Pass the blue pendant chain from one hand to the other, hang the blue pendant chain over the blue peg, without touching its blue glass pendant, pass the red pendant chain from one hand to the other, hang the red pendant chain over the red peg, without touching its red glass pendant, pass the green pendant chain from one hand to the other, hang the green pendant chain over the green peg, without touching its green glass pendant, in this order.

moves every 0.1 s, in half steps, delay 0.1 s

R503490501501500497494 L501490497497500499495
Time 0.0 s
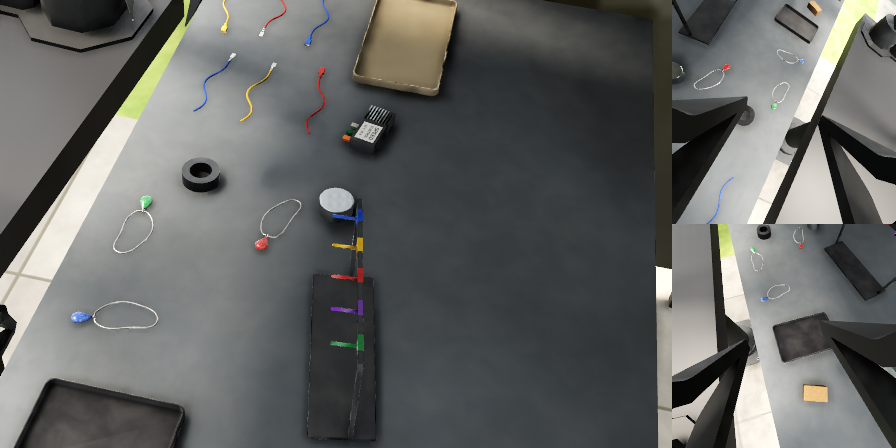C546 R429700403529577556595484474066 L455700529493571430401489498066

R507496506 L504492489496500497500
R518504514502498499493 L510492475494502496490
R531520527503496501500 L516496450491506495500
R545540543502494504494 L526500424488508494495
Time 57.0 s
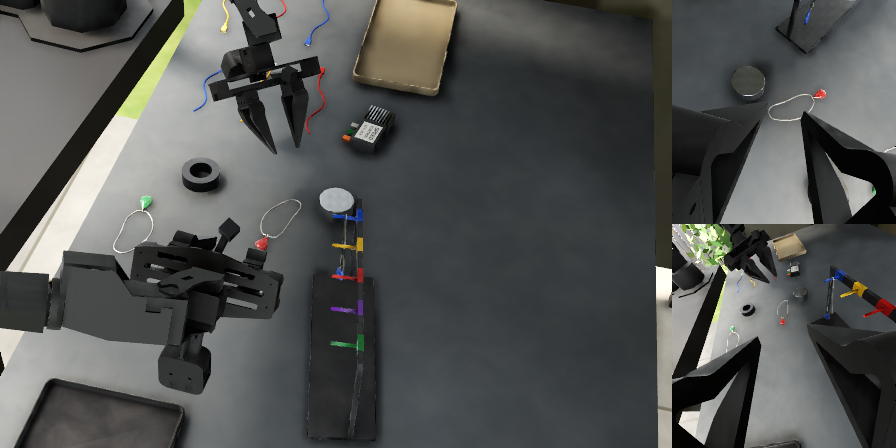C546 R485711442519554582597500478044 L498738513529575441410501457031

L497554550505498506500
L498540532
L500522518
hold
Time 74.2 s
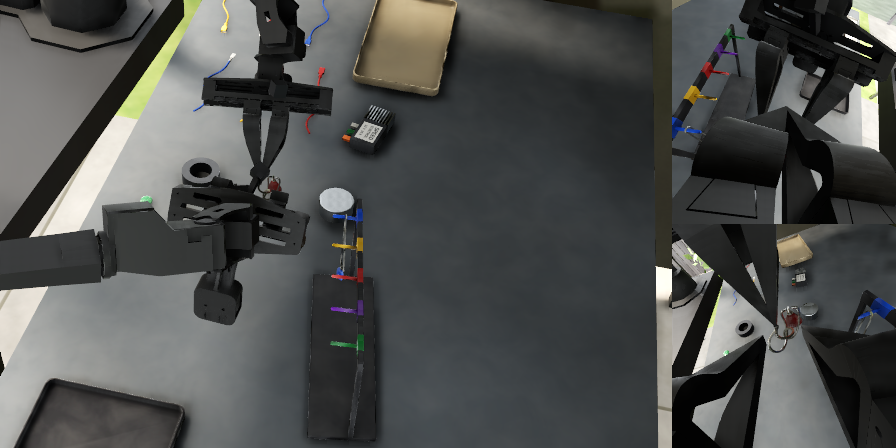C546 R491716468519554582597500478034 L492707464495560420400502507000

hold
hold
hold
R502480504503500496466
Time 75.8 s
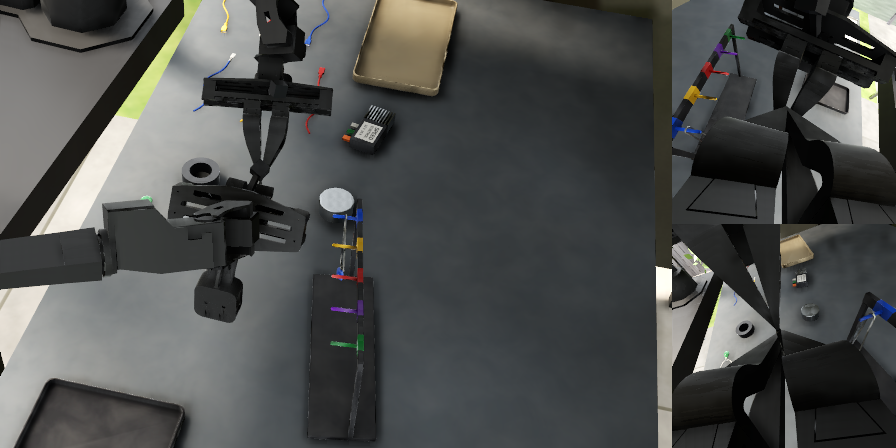C546 R491715468519554582598500478000 L492707464495560420400502507000

hold
hold
hold
hold
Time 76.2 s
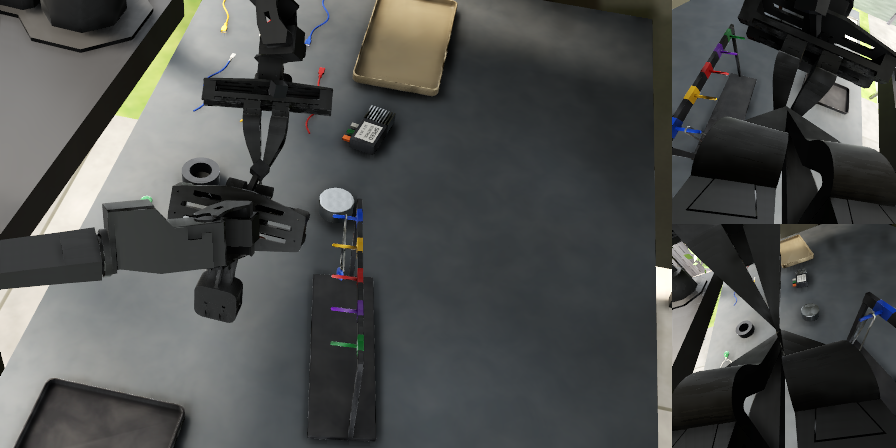C546 R491715468519554582598500478000 L492707464495560420400502507000

hold
hold
hold
hold
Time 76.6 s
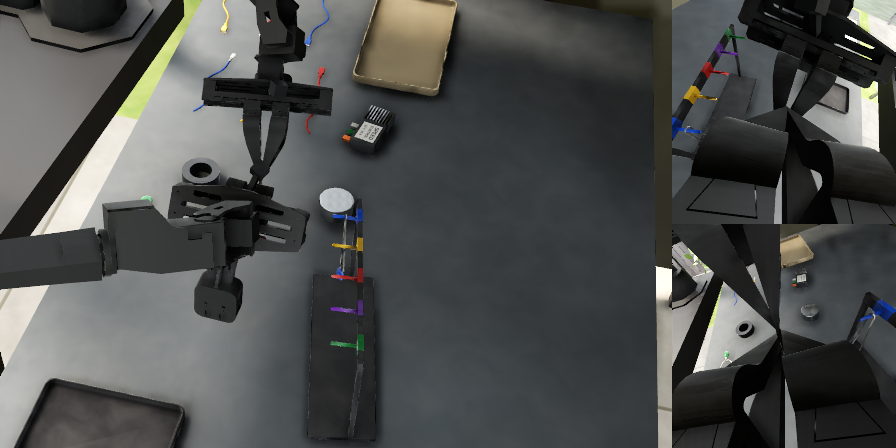C546 R491715468519554582598500478000 L492707464495560420400502507000

hold
hold
hold
hold
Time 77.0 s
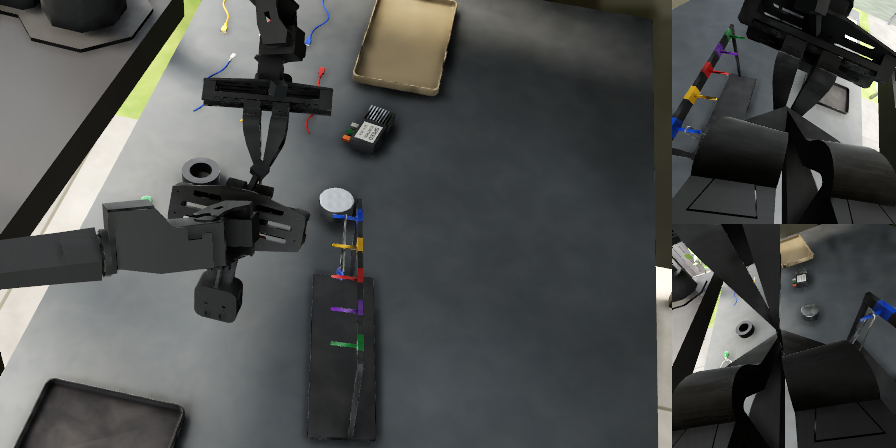C546 R491715468519554582598500478000 L492707464495560420400502507000

hold
hold
hold
hold
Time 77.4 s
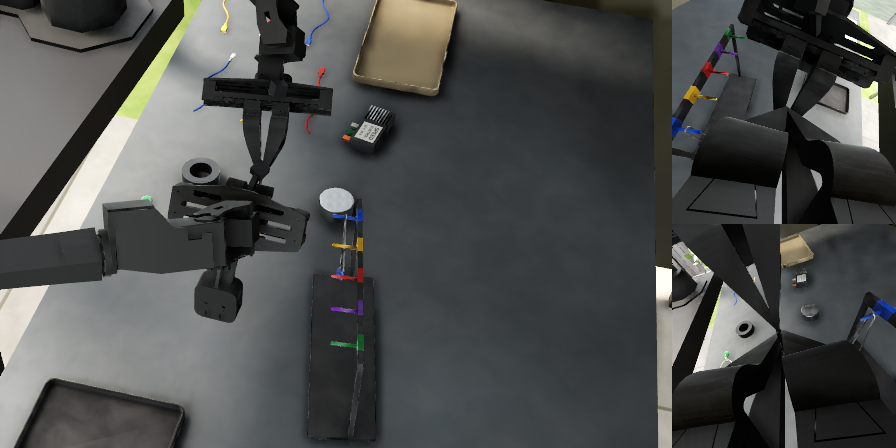C546 R491715469519554582598500478000 L492707464495560420400502507000

hold
hold
L500468500494500496500
hold
hold
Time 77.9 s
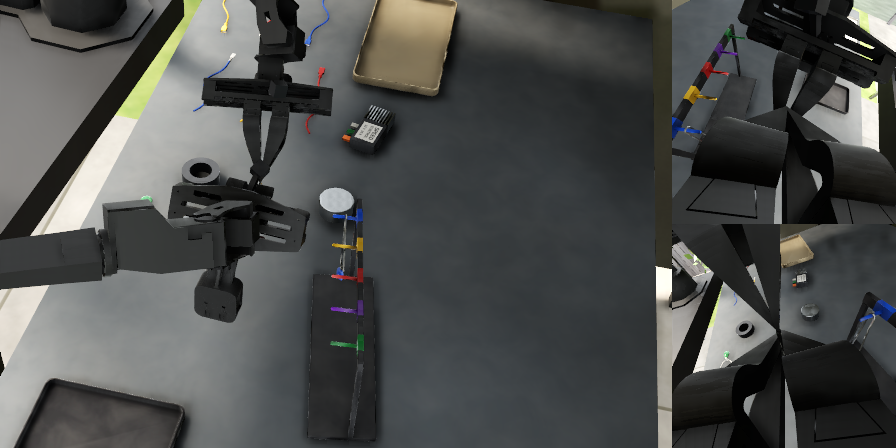C546 R491715469519554582598500478000 L491707464495560420400502507000

L500468500
L500468500495498498520
hold
hold
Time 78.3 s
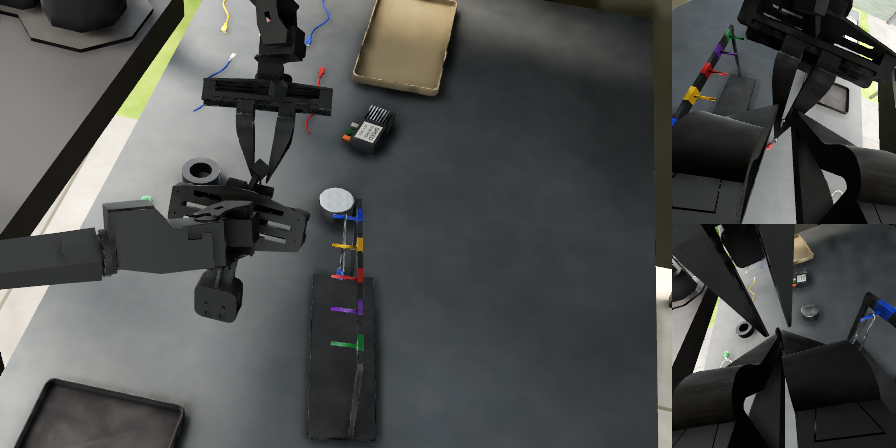C546 R491715469519554582598500478000 L491707464495560420400502507020

hold
hold
hold
hold
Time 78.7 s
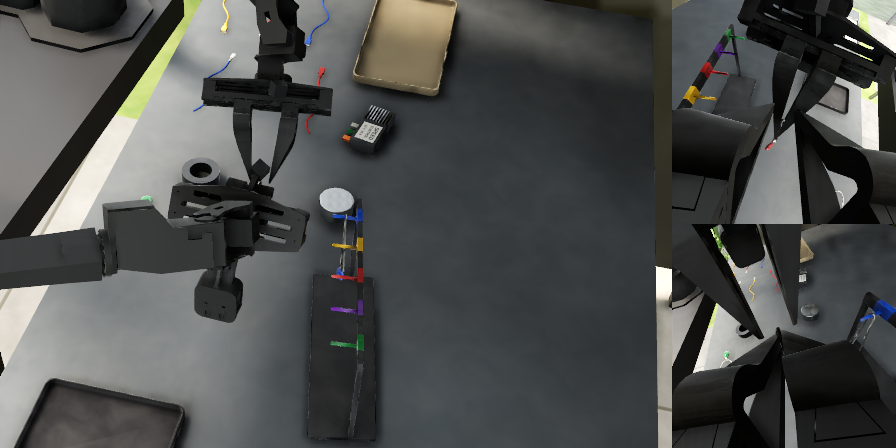C546 R491715469519554582598500478000 L491707464495560420400501507020

L499464503
L497460508494498496504
R503476501 L496452520
R504472498503502496500 L498438532493500494504
R508462489504506494500 L495426545
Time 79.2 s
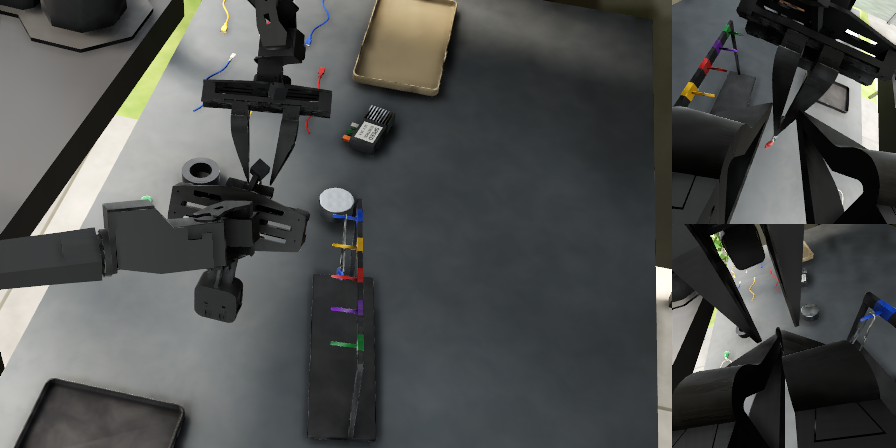C546 R491716469519554582598500478000 L491709464495561421400500507024

R515450480506512493500 L490428553492504493500
R525438464506518490500 L476448560497510493500
R534418451507524488500 L463470566504516494500
R543402437508532485500 L447494565510522493500
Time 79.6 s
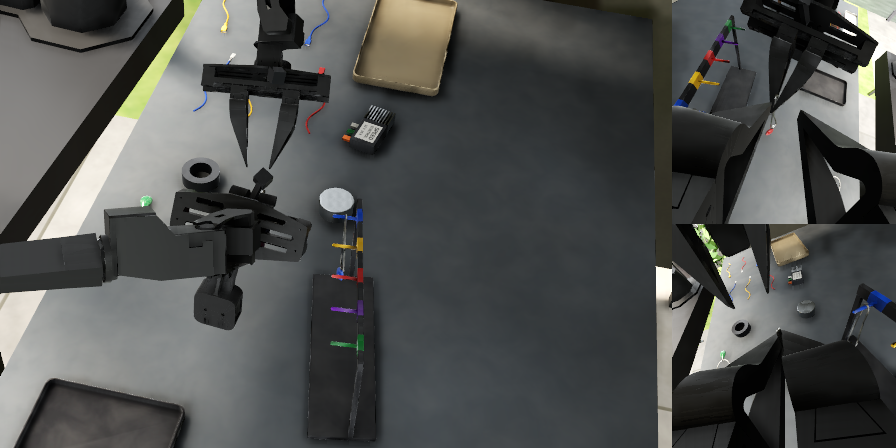C546 R493718466521555581597501474000 L490707471494561421400501509025

R552400427510538484500 L431514559514526493503
R553406421508540485500 L418534555519532493500
R552412422509538487500 L405550547521536492500
R545416432507534488500 L403566544523536492500
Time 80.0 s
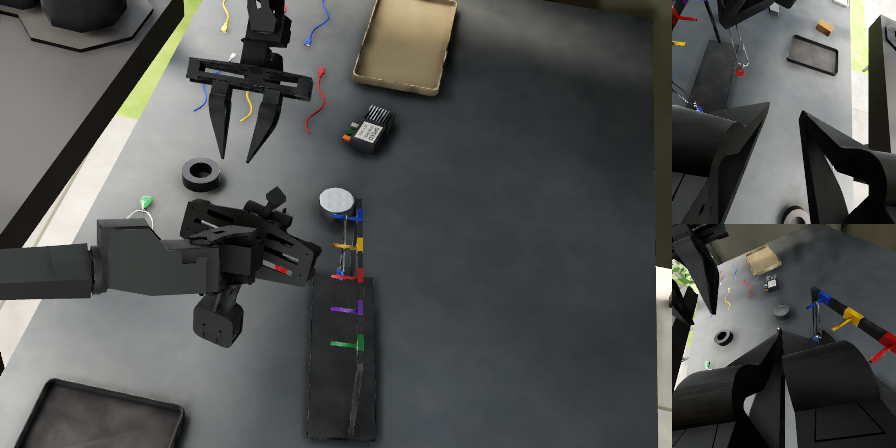C546 R500715457536553577591499458000 L482715481484569429402500522028

R535418443505528487500 L406578540523536492500
R525422459505520487500 L414584539521532492500
R515424475 L424588536519530493500
R507426486 L433584532515526495500
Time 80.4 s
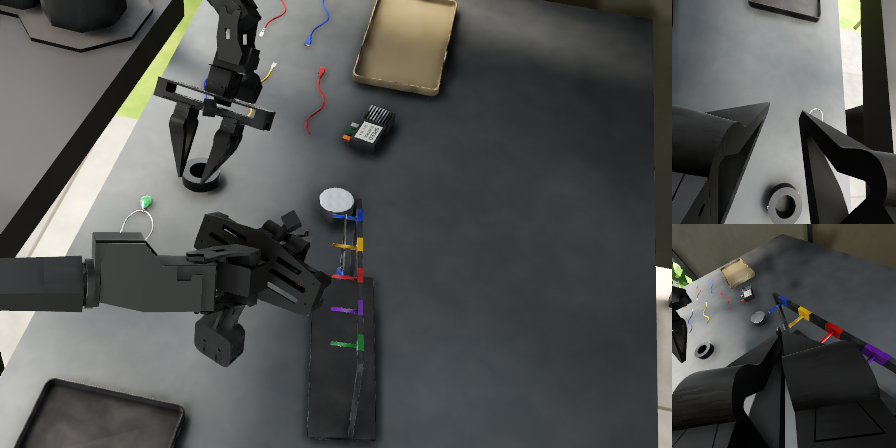C546 R506713448548552571583499444000 L467730488474579444408498540028

R503426492503504488500 L443578529512522497500
L455562521508516498500
L466544516506512499500
L477526508
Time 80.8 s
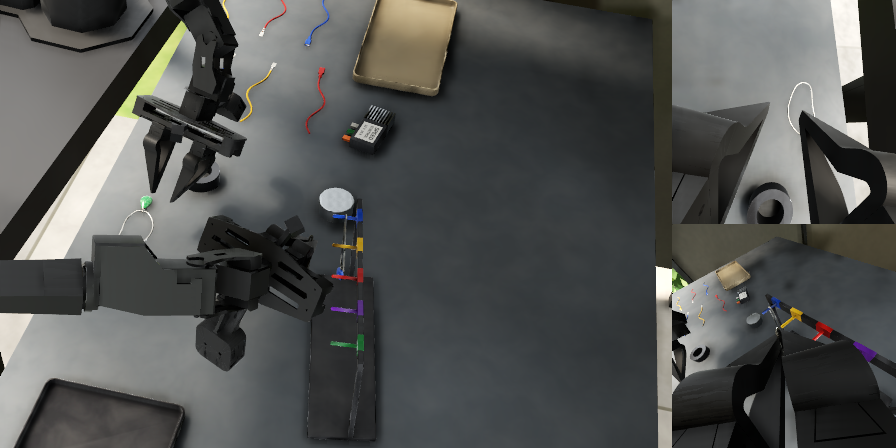C546 R507713446550551570582499442000 L458743492469583454414497551028

L485514505
hold
hold
hold
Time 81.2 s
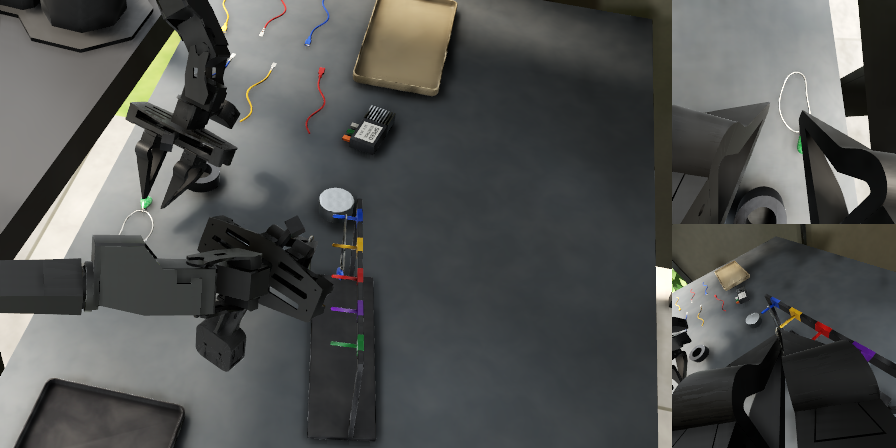C546 R507713446550552569581499442000 L455747494468584457416495554028

hold
hold
hold
hold
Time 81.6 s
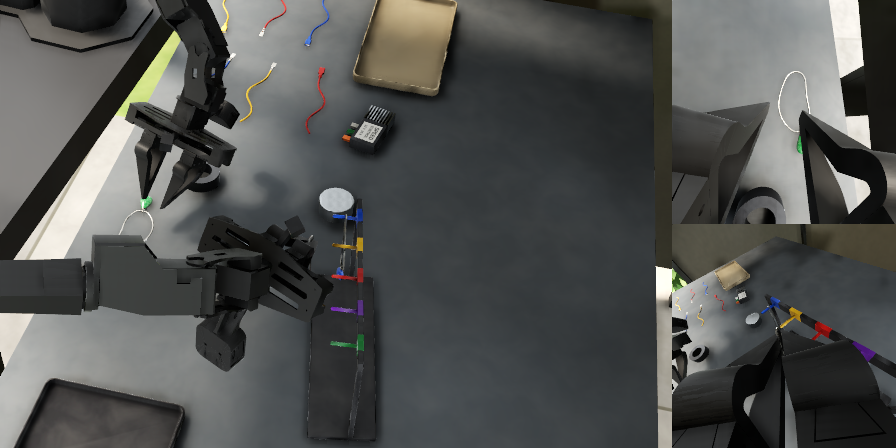C546 R507713446550552569581499442000 L455747494468584457416495554028

hold
hold
R501438502504502489500
R505448506503500492500
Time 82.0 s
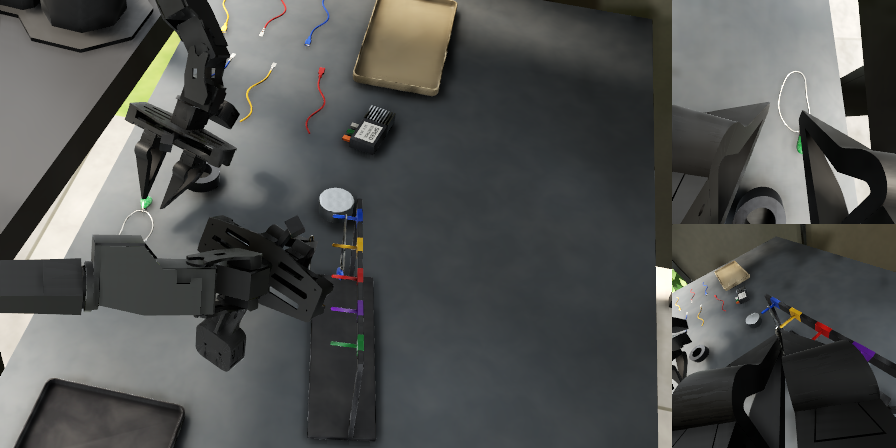C546 R507713446550552569581499442000 L455747494468584457416495554028

R510458511
R515468517502498495500
R518482520
R524490517
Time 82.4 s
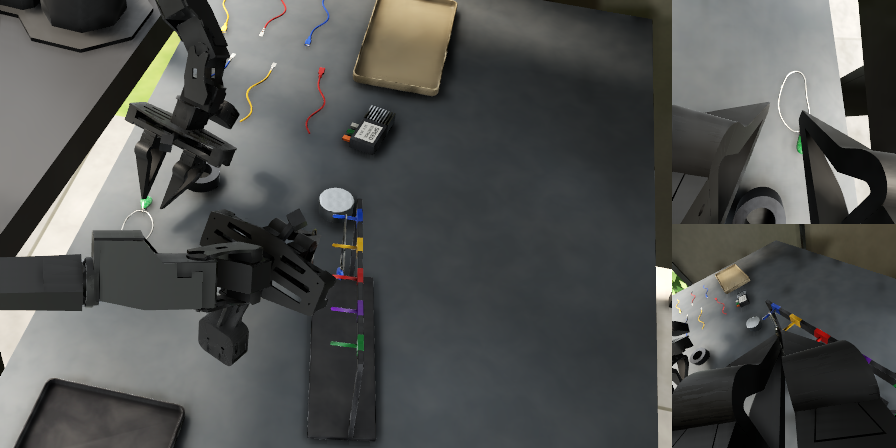C546 R509710447551550570581498442000 L455747494468584457416495554028

R528486511501500497500
R530480508
R530480503
R530480499502502495500
